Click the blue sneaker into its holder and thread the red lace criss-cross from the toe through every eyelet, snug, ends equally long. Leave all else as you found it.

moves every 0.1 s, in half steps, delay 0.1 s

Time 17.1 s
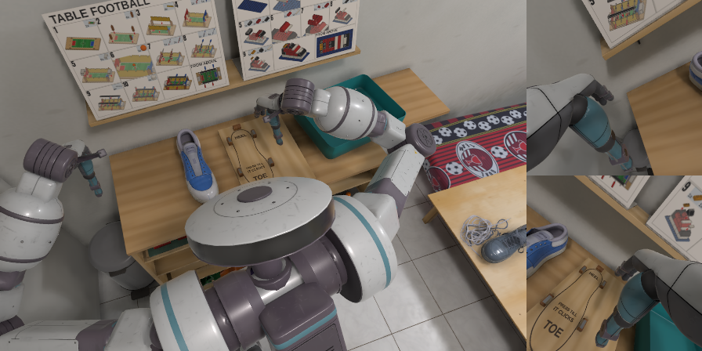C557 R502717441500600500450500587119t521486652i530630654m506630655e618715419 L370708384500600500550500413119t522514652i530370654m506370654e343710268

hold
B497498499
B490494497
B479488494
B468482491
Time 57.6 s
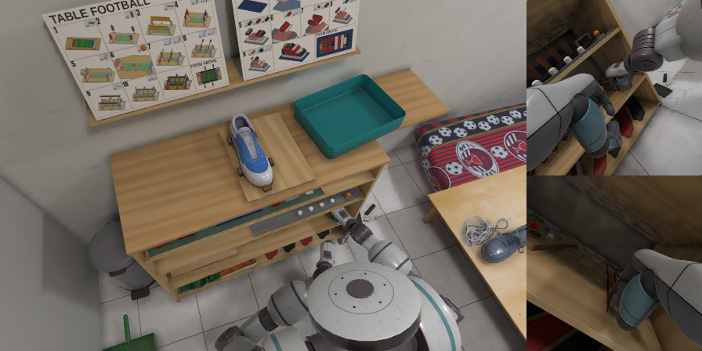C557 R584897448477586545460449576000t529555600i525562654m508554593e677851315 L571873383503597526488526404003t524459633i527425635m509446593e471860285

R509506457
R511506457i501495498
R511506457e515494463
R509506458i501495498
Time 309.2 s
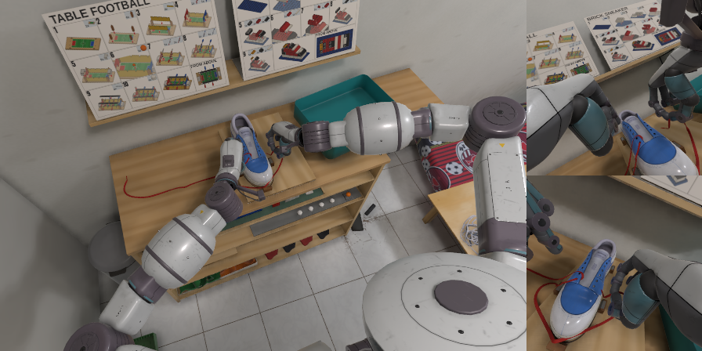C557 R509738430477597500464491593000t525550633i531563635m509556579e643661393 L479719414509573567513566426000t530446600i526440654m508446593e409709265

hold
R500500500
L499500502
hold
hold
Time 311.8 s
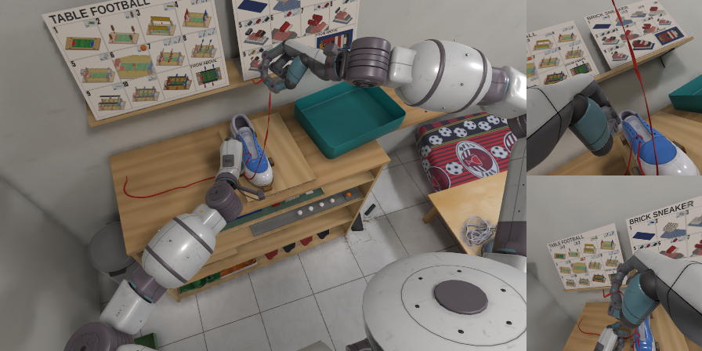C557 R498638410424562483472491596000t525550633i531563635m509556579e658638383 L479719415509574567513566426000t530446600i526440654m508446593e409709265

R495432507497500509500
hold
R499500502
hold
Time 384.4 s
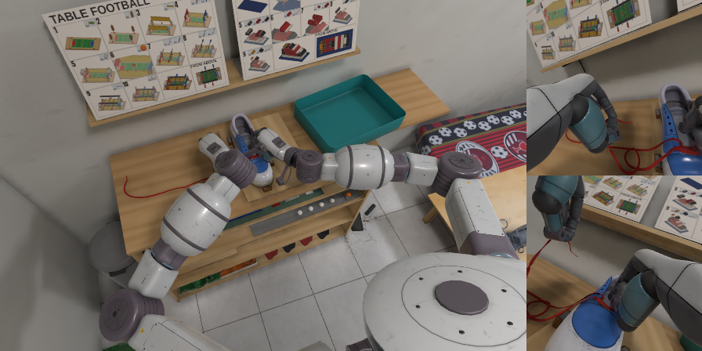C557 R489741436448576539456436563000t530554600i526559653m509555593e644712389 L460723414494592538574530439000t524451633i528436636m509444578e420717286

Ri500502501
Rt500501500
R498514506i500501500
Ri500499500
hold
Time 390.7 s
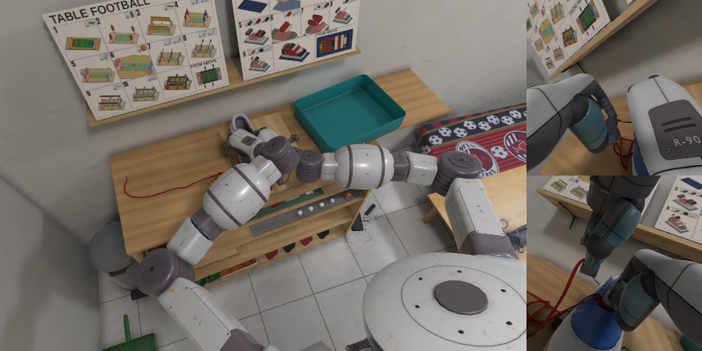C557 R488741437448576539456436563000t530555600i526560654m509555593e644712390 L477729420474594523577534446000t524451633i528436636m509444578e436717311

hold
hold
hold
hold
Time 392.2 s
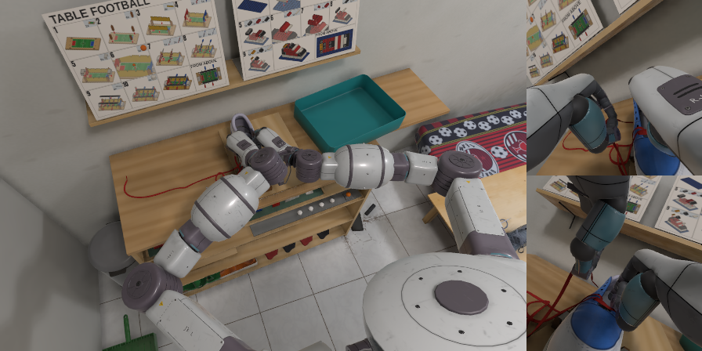C557 R488741437448576539456437563000t530555600i526560654m509555593e644712390 L475731421479592533562539432000t524451633i528436636m509444578e428717301

L490510503506528500500
hold
L497502501503506499500
L501500503503502499500
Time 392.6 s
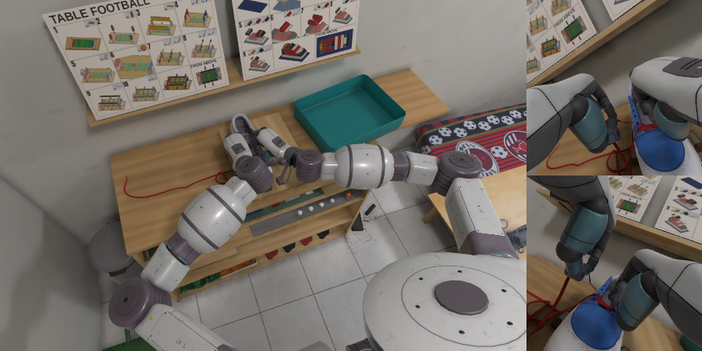C557 R488741437448576539456437563000t530555600i526560654m509555593e644712390 L474732422484591540549542424000t524451633i528436636m509444578e423718292

L500502500
hold
hold
hold
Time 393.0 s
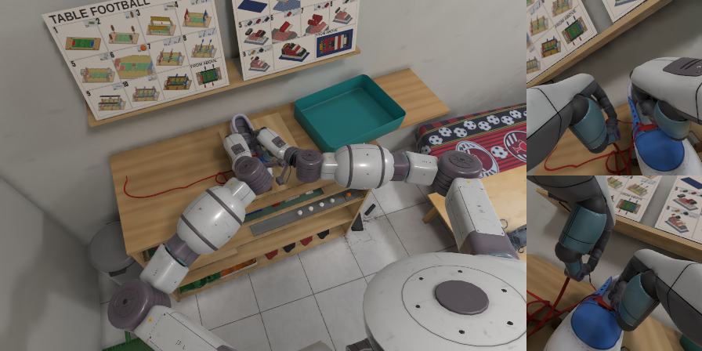C557 R488741437448576539456437563000t530555600i526560654m509555593e644712390 L474732422485590541549542424000t524451633i528436636m509444578e423718291

hold
L503504503
L504508506
L504508506
hold
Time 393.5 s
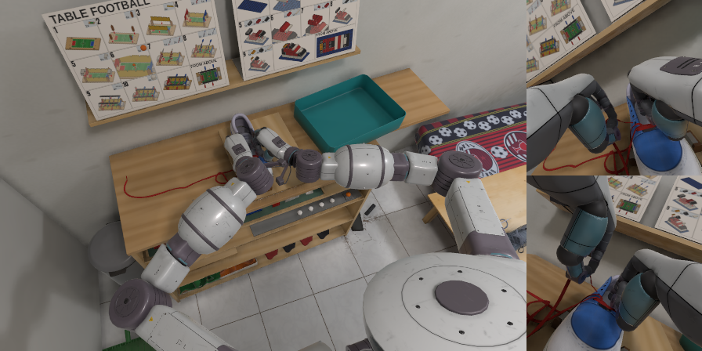C557 R488741437448576539456437563000t530555600i526560654m509555593e644712390 L475733423485590541549542424000t524451633i528436636m509444578e423719292

L500500500
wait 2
Rt499501500
L499502502
L503506503
Rt500501500 L508506503e502496507
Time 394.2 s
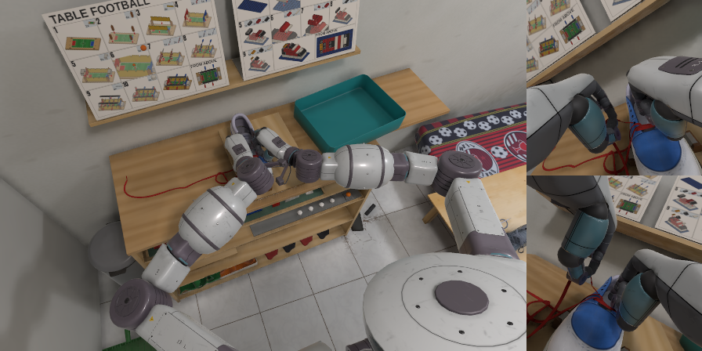C557 R488741437448576539456437563000t529555600i526560654m509555593e644712390 L475734423485590541549542424000t524451633i528436636m509444578e424719292

L511500500
L511496498
L513496498
L515496499
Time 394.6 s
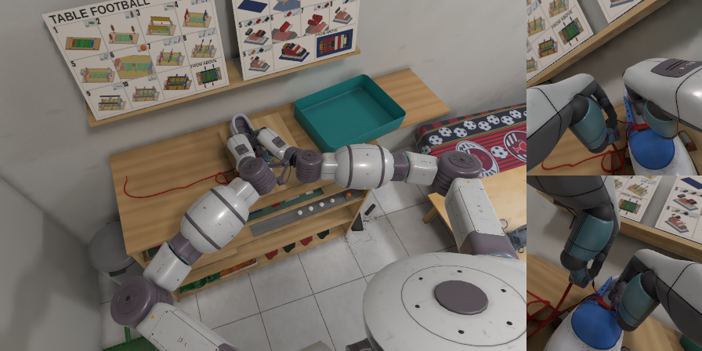C557 R488741437448576539456437563000t529555600i526560654m509555593e644712390 L478734423485590541549542424000t524451633i528436636m509444578e424719293

Rt501501500 L515498499
L513504500
L508510501
L504514499
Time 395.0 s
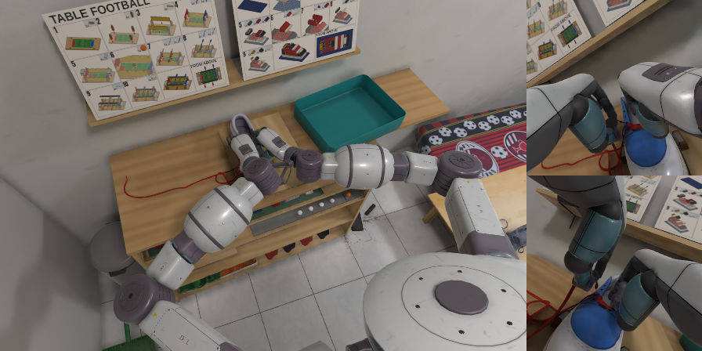C557 R488741437448576539456437563000t530555600i526560654m509555593e644712390 L480734423485590541549542424000t524451633i528436636m509444578e425719295

L504516499
L504514499
hold
L500502500
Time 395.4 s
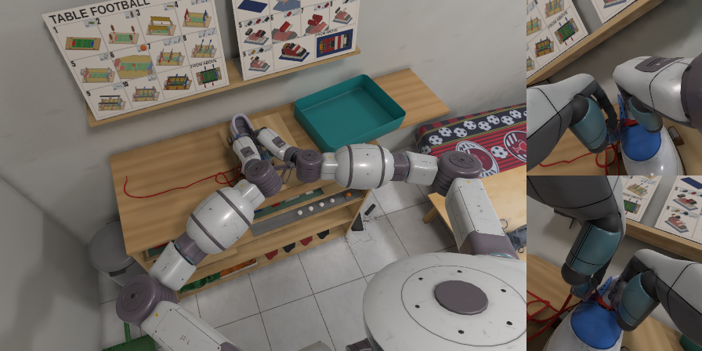C557 R488741437448576539456437563000t530555600i526560654m509555593e644712390 L481736422485590541549542424000t524451633i528436636m509444578e426721295

hold
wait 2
L494500504500498494500
L488500509503496486500
L487500508502494482500
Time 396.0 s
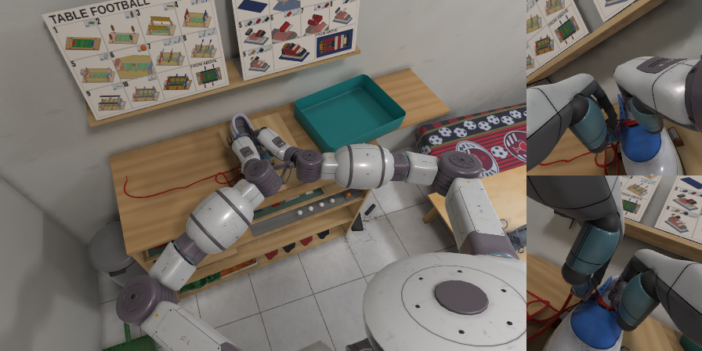C557 R488741437448576539456437563000t530555600i526560654m509555593e644712390 L481736423488590541551541425000t524451633i528436636m509444578e426721295

L489502507504494478500e496506488
L492506504506492472500e497512484
L496512501507490469500
L498512499508490467500
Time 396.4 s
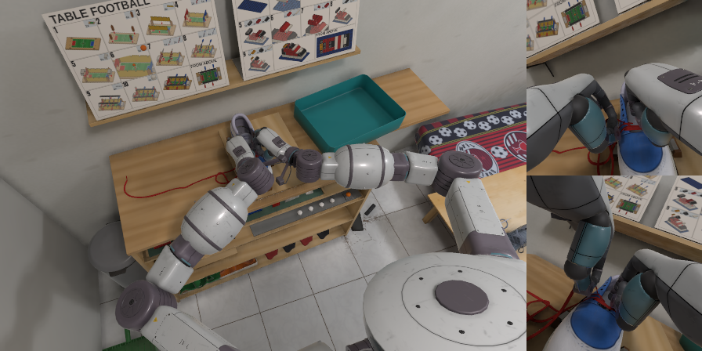C557 R488741437448576539456437563000t530555600i526560654m509555593e644712390 L479737424501590543562533429000t524451633i528436636m509444578e426723292

L498512499508490467500
L497512501507490469500
Rt500500501 L497512501506490472500e502520484
L500506500504494482500
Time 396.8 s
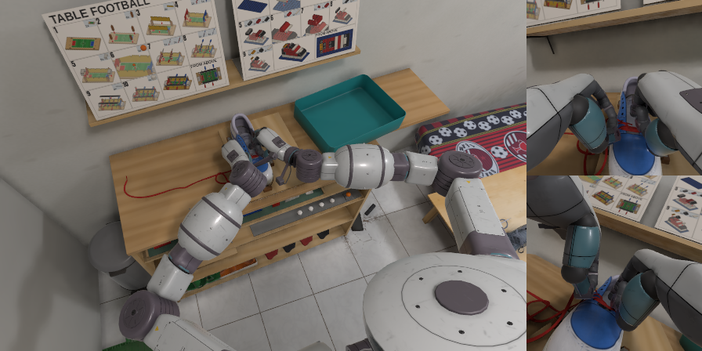C557 R488741437448576539456437563000t530555600i526560654m509555593e644712390 L480739424519585549573521435000t524451633i528436636m509444578e426730288

L500502500
hold
hold
hold
L501504498504490489500
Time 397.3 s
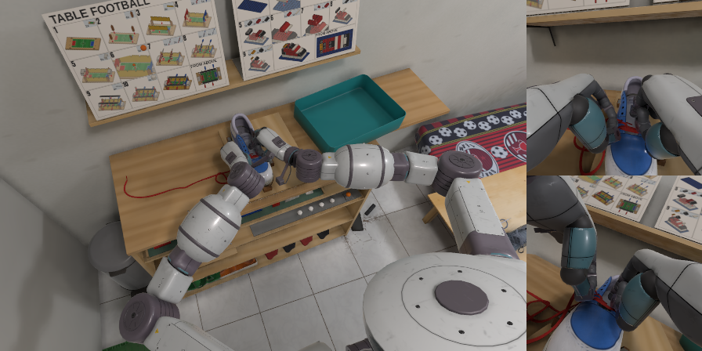C557 R488741437448576539456437563000t530555600i526560654m509555593e644712390 L480739424522584550575518436000t524451633i528436636m509444578e426731287

L503506499508480477500
L505510498509476474500
L504508499509476474500
L504508499508478477500e519528500
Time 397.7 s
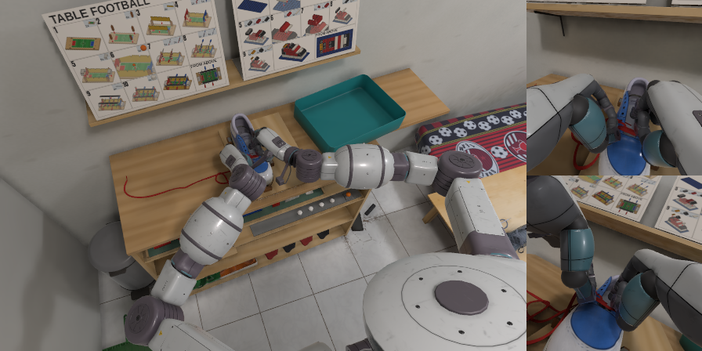C557 R488741437448576539456437563000t530555600i526560654m509555593e644712390 L481740424527578556584510446000t524451633i528436636m509444578e429736286

L504506501507480481500e516522504
L504504501505486485500
L504506501504490489500
Rt500501500
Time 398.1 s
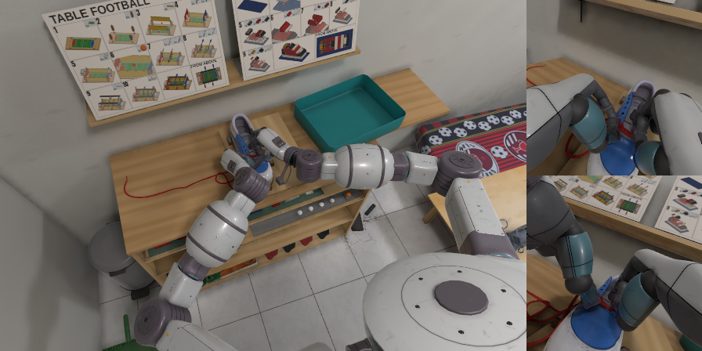C557 R488741437448576539456437563000t530555600i526560654m509555593e644712390 L482741424530571564591499458000t524451633i528436636m509444578e433742286

hold
hold
hold
L502500501500498500500
R498502499
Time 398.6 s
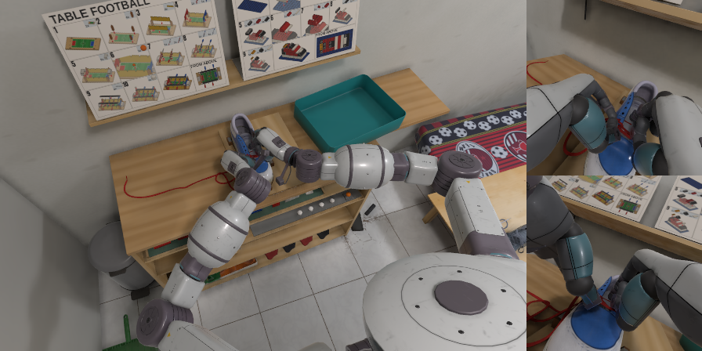C557 R488741437448576539456437563000t530555600i526560654m509555593e644712390 L482741424530569565592498460000t524451633i528436636m509444578e433743286

R499494497 L500502500500500500500
R502484494
R503474491 L500500500
R506472489t500501500
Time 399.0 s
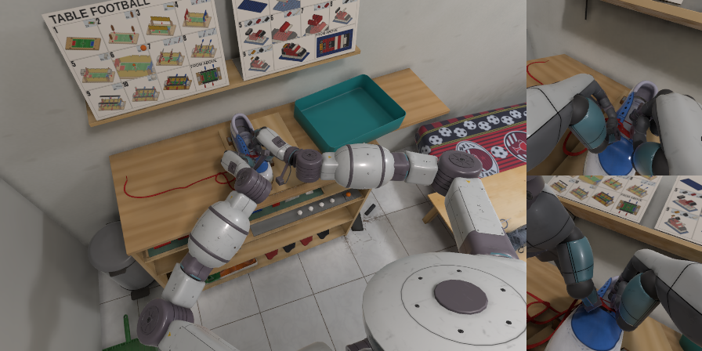C557 R488739436448576539456436563000t530555600i526560654m509555593e644711390 L482741425530569566592498461000t524451633i528436636m509444578e434743286

R508464488t501500500e507476505
R514456486t501500500e516472504
R534460493t500501500e537470498
R559476502t499500500e557478491
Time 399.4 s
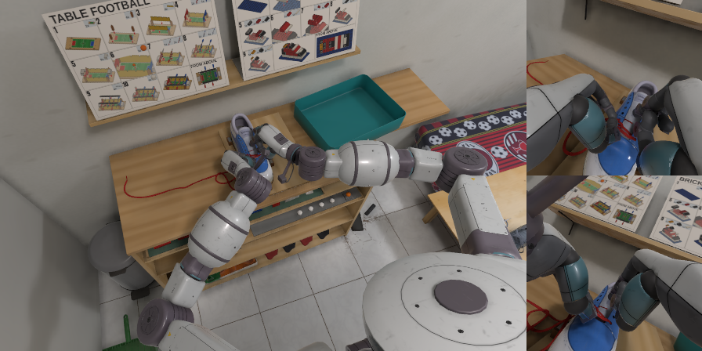C557 R490732434448575540456436563000t530554600i526560654m509555593e646707390 L482741425530569566592498461000t524451633i528436636m509444578e434743286

R568492507500506506500e564504481
R561506501501512515500e554536473
R543522488501524528500e529576468
R527532478501532539500e501610462
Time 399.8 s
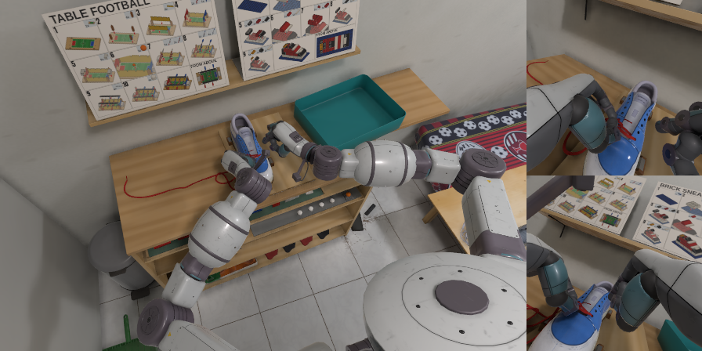C557 R503729434446573542462434565000t529554600i526559654m509555593e658708387 L482741425530569566592498461000t524451633i528436636m509444578e434743286

R515538471503538546500e479626458
R515538471505540546500e465624456
R513538471505540546500e453618453
R511536470503538544500e447608453
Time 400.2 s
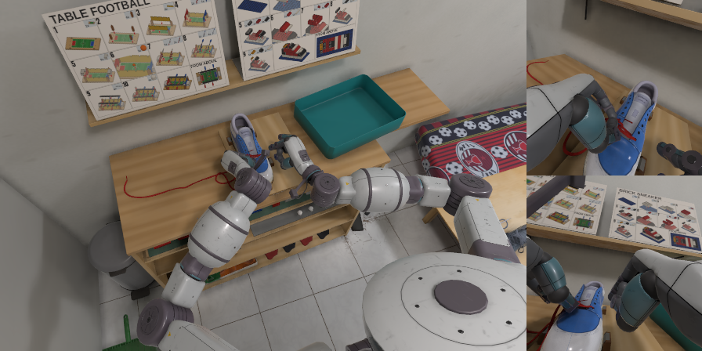C557 R507735429439555557499428569000t529554600i526559654m509555593e656730379 L482741425530569566592498461000t524451633i528436636m509444578e434743286

R506524479504526531500e458572468
R501512492
R500502500501504503500
hold
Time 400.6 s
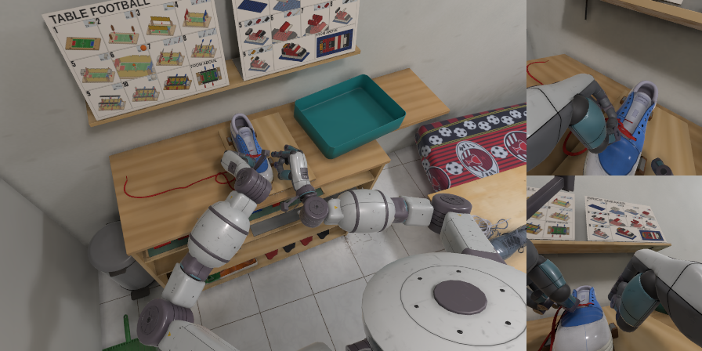C557 R509739425440541569526429565000t529554600i526559654m509555593e649745372 L482741425530569566592498461000t524451633i528436636m509444578e434743286

L500500500499500497500
L500500500494498487500
L500500500487494476500
L500500500483492471500
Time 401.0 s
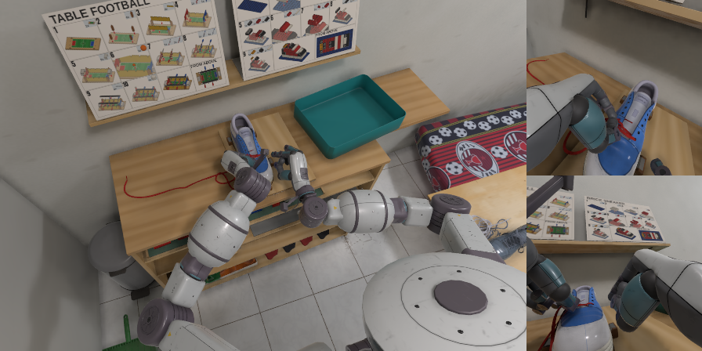C557 R509739425440541569527429565000t529554600i526559654m509555593e649745372 L482741424532569565592494462000t524451633i528436636m509444578e434743287

L500500500484492469500e510496519
L500500500484492469500
L500498500483492471500
L500500500488494481500
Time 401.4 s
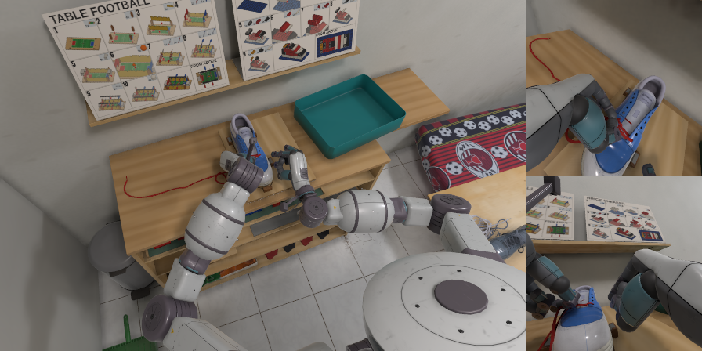C557 R509739425440541569527429565000t529554600i526559654m509555593e648745372 L483741424544568559590469469000t524451633i528436636m509444578e436743290

hold
hold
hold
hold
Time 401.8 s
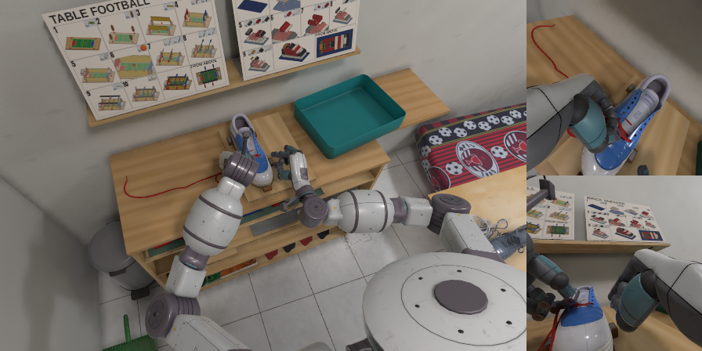C557 R509739425440541569527429565000t529554600i526559654m509555593e648745372 L483741424548567556588460473000t524451633i528436636m509444578e437744292

hold
Lt501494496i502506495m500501503
Lt500501498i500497498m500500507
Lt500506500i499490500m500501513
Lt500507500i498490500
Lt500507501i498491501
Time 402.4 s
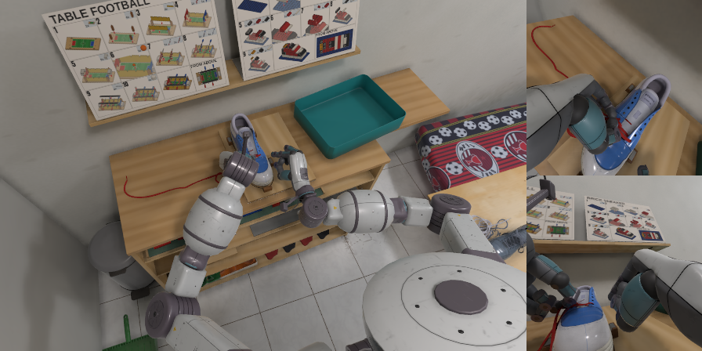C557 R509739425440541569527429565000t529554600i526559654m509555593e648745372 L483741424548567556588460473000t524453632i528432634m509445586e437744292

Lt500503500i499497500m500500503
hold
Li500501500
hold
L500498500
hold
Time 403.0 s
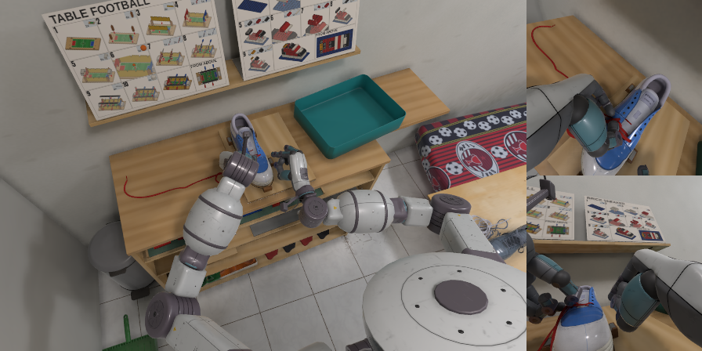C557 R509739425440541569527429565000t529554600i526559654m509555593e648745372 L483741424548567556588460473003t524459633i527425635m509446593e437744292

hold
hold
L501498498
L498488493
L494478487t500499500i500501500
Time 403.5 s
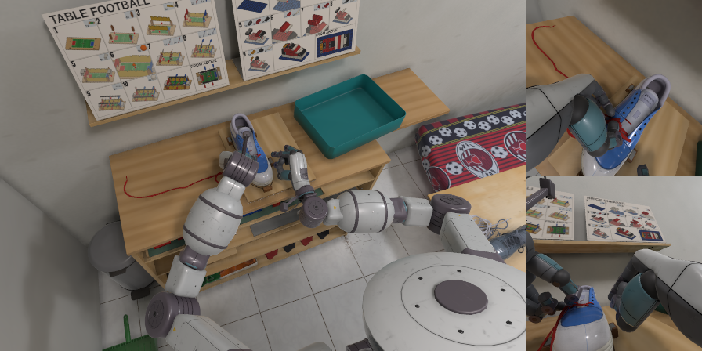C557 R509739425440541569527429565000t529554600i526559654m509555593e648745372 L483741424548567556588460473003t524459633i527425635m509446593e437743292

R500500500 L492474487499502502500i500502499m500500499
L493476489500506506500i500501500m499500500
L497482497499516515500t500499500i500502500
L499490504498528525500i500500501e478464503
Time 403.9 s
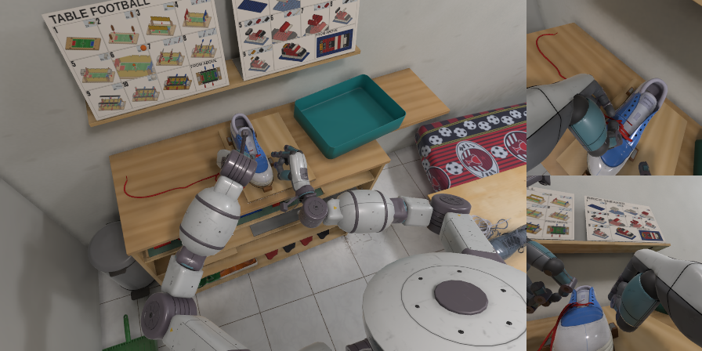C557 R509739425440541569527429565000t529554600i526559654m509555593e648745372 L482736421547569555588463470002t525458633i527426635m508446593e436741291

L502494507497534531500e476458506
L502494507497534533500i500499500
L502494507497534533500
L502492507497534533500
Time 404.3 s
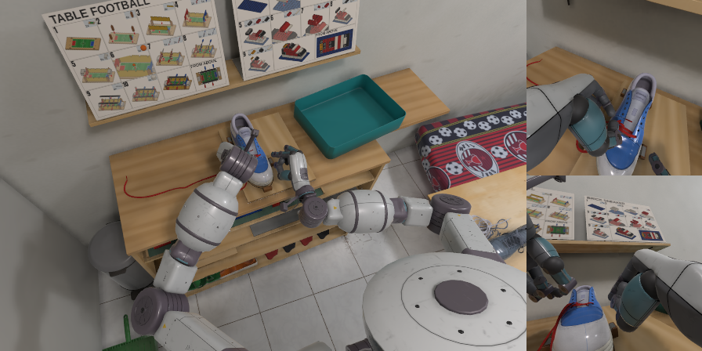C557 R509739425440541569527429565000t529554600i526559654m509555593e648745372 L482735422542580543585482450001t525457633i527426636m508446593e431734292

L502494507497534533500
L502494507497534533500
L502496507497534531500
L504496508497534531500e485466505
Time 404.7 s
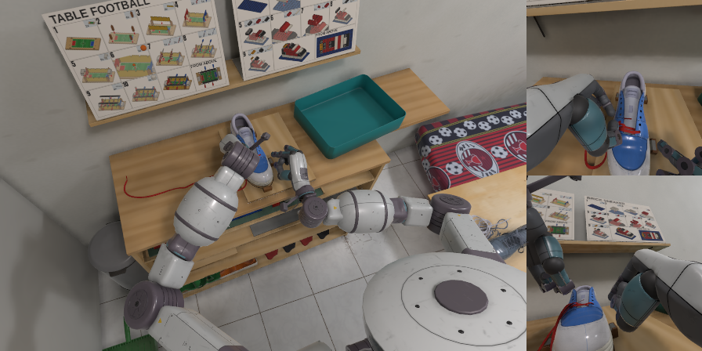C557 R509739425440541569527429565000t529554600i526559654m509555593e648745372 L482734423530590531572500431001t525457633i527426635m508446593e429727294

L504496506497534531500
L504494506497534533500
L504496506497534533500
L504496506497534531500
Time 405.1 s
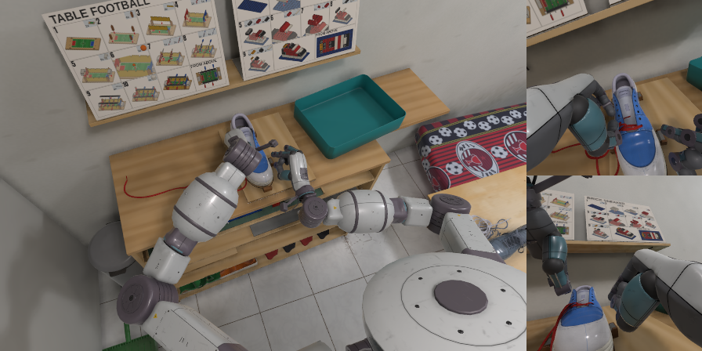C557 R509739425440541569527429565000t529554600i526559654m509555593e648745372 L482733424515596524551513415001t525457633i527426635m508446593e426721296

L503498503498522518500
hold
L500500500500502500500
hold
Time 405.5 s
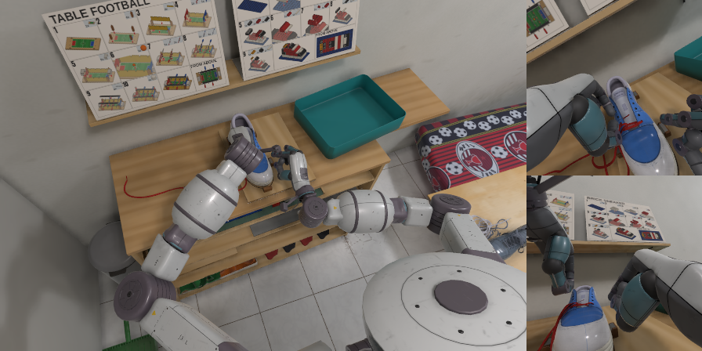C557 R509739425440541569527429565000t529554600i526559654m509555593e648745372 L482733425506598521538517409001t525457633i527426635m508446593e426717297

hold
L512504508501498509500
L526508518504496518500
L534512525505496523500e526496541
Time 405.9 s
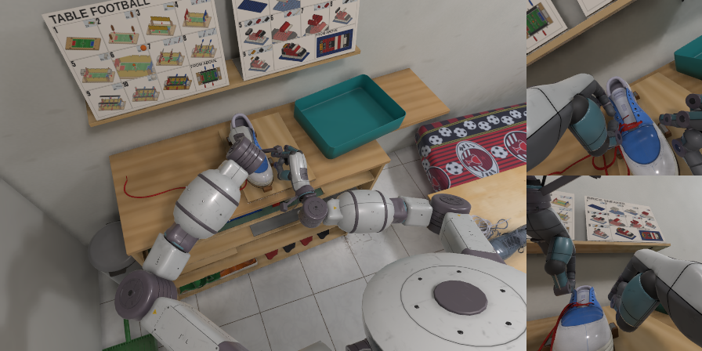C557 R509739425440541569527429565000t529554600i526559654m509555593e648745372 L483734426502598522537519409001t524457633i527426635m508446593e426717298

L530514523503496520500
L517514517502496513500
L505516510
L498518506
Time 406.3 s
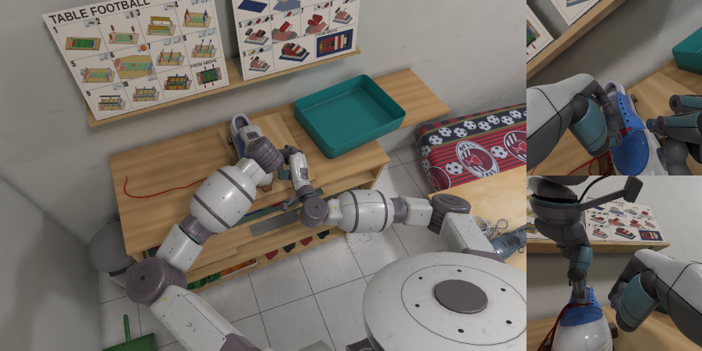C557 R509739425440541569527429565000t529554600i526559654m509555593e648745372 L488736430490597523537525411001t524457633i527426635m508446593e431717305

L496514505
L499510504
L499508504
L499508502
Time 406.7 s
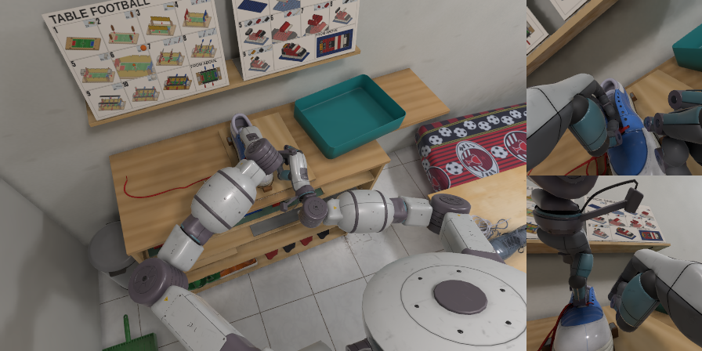C557 R509739425440541569527429565000t529554600i526559654m509555593e648745372 L487739431490597523537526411001t524457633i527426635m508446593e432719305

L499508502
hold
hold
L500500500t500499500i500502500
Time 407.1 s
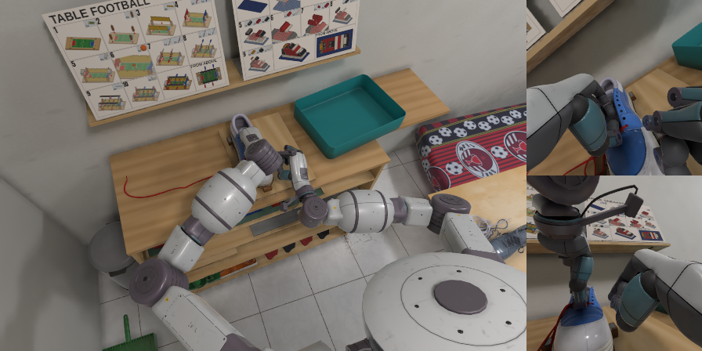C557 R509739425440541569527429565000t529554600i526559654m509555593e648745372 L487740431490597524537526411001t524457633i527426635m508446593e432719305

Lt500496500i501505500
hold
Lt500496501i501505500
Lt499497501i500505500
Lt499497500i500505500
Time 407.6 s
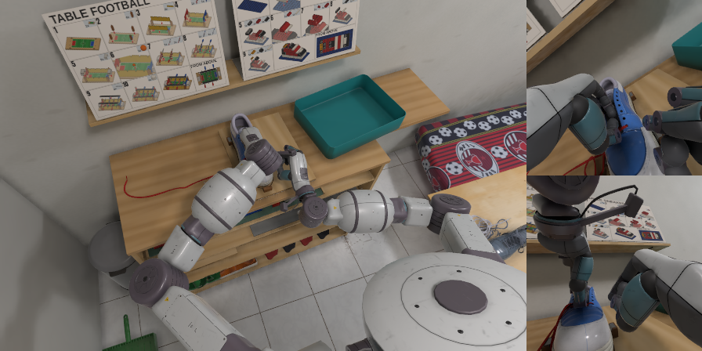C557 R509739425440541569527429565000t529554600i526559654m509555593e648745372 L487741431490597524537526411000t525454633i528431636m508446593e432719305

Lt500496500i500505499
Lt500496500i501505499
Lt500495500
Lt500499499i500502499
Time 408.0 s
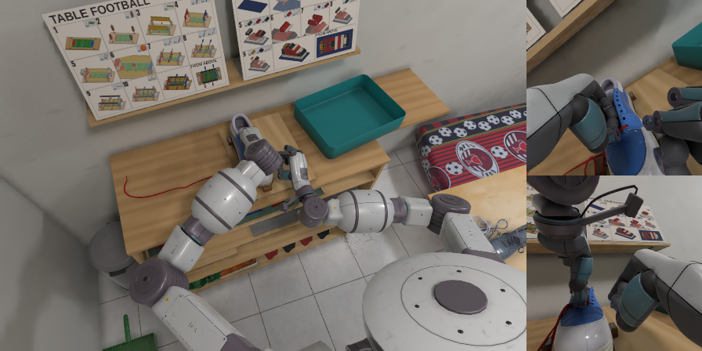C557 R509739425440541569527429565000t529554600i526559654m509555593e648745372 L487741431490597524537526411000t524451634i528434636m508446593e432719305

Lt501496497i501505497m501500498
Lt501494496i501507495m501501496
hold
Lm500500496
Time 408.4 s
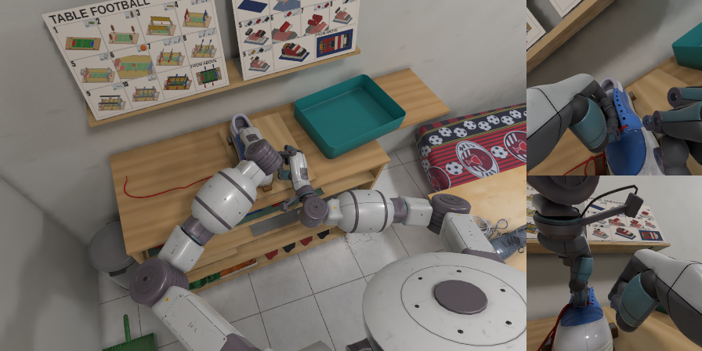C557 R509739425440541569527429565000t529554600i526559654m509555593e648745372 L487741431490597524537526411000t524451634i528435636m509446591e432719305

Lm500500496
Lm500500496
Lm500500496
R502498501 Lt501493497i502507496m500500496
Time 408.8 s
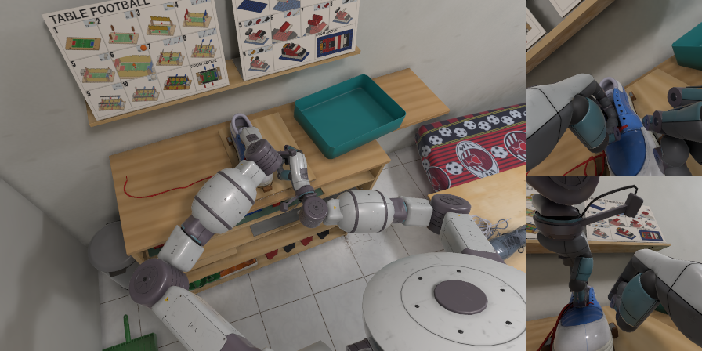C557 R509739425440541569527429565000t529554600i526559654m509555593e648745372 L487741431490597524537526411000t524451634i528435636m509446586e432719305

R517484500491492501500 Lt501490495i502510494m500500496
R534466500483484500500 Lm500500496
R547456500481480500500 L503492497m500499497
R547456498478480501500e579436505 L506486496
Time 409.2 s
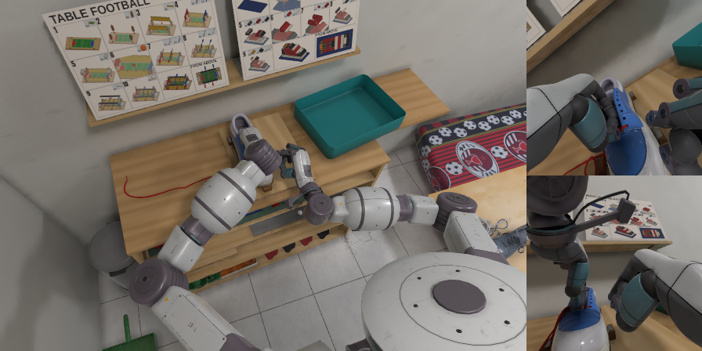C557 R512736425437545563523433571000t529554600i526559654m509555593e654742373 L487741432490597524537526411000t524450634i528435636m509446581e432719305

R546456497478480501500e579430505 L510482497m500498499
R541456498478478501500e577430500 L513480498
R543460498478478501500e576430495 L520478499
R545456499478480501500 L522472497
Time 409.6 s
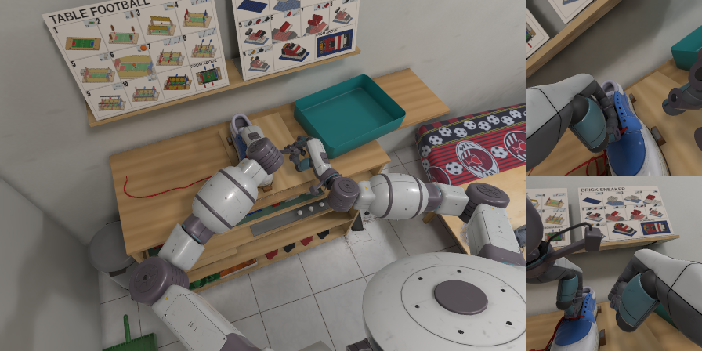C557 R521728424428553546512445582000t529554600i526559654m509555593e670729373 L489737431490597524537526411000t524450634i528435636m509444579e433718306

R543458498479480499500 L525470496
R540460500481480500500 L522468493e503482514
R526474499487486500500 L517466489
R511490500496494501500 L507466486
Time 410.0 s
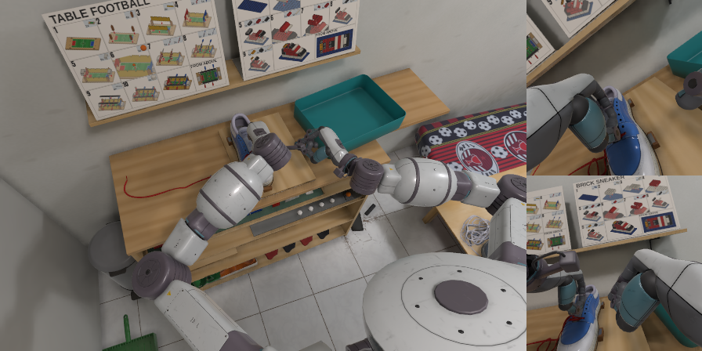C557 R529719423423558527501457590000t529554600i526559654m509555593e684714371 L494731430490597524537526411000t524450634i528435636m509444579e434716309

L501478490
hold
hold
L502500501
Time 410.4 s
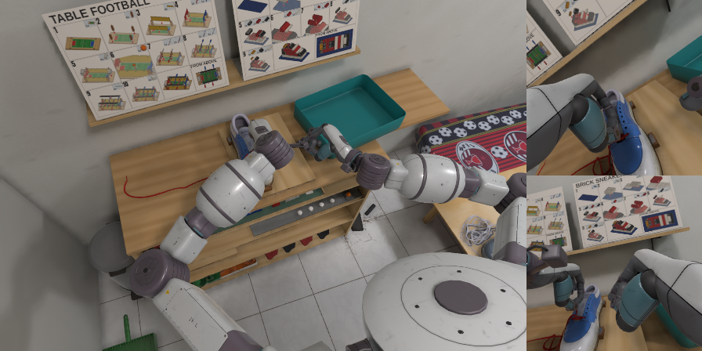C557 R530718423422558524498459591000t529554600i526559654m509555593e687712370 L495726428490597524537526411000t524450634i528435636m509444579e433714310

hold
hold
hold
L494472500509506482500t501489494
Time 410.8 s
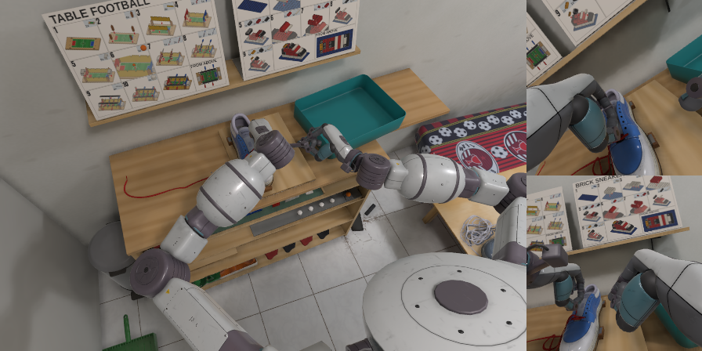C557 R531718423422558524498459591000t529554600i526559654m509555593e687712371 L495726428490597524537526411000t524450634i528435636m509444579e434714310

L487444500518510462500i502511493
L480430497523510453500e462516440
L482430496524510451500
L487430495524512451500
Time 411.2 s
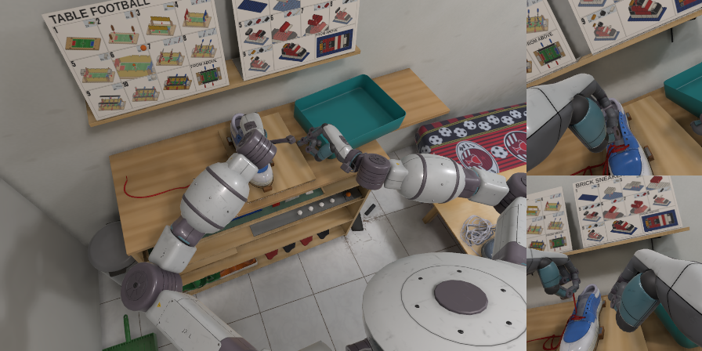C557 R530718423422558524498459591000t529554600i526559654m509555593e687712370 L493715428515592535538527412000t524450634i528435636m509444579e429716303

L491434495523512453500
L494432492518510462500
L500430489513508471500e488500481
L505428485509508476500e489490490
